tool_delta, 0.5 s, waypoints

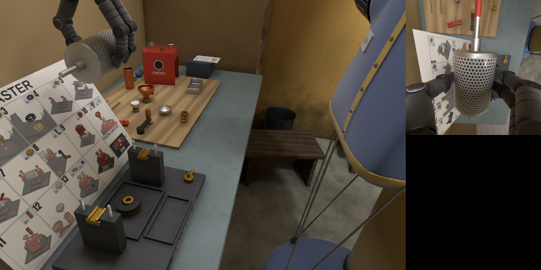R -210 179 578, 0 100 1, 96 0 -28, 73, tips 0 -48 176, 15 48 178, -15 48 178. Camera 1293, 1 55 84, 100 -3 0

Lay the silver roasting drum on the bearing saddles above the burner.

R406573523500499499485t500531493i500475496m500474496
